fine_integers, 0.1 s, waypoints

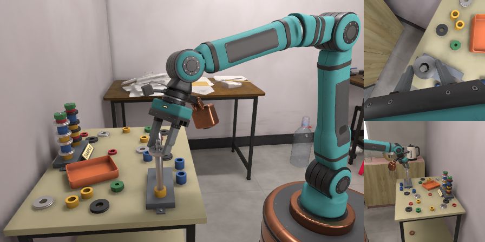R 733 344 168, 31 31 -90, 71 -71 0, 51. Camera 668 1002 489, 1 -94 -35, -100 0 -1
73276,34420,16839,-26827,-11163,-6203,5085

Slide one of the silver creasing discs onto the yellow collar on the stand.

73237,34378,10760,-26832,-11162,-6193,4135
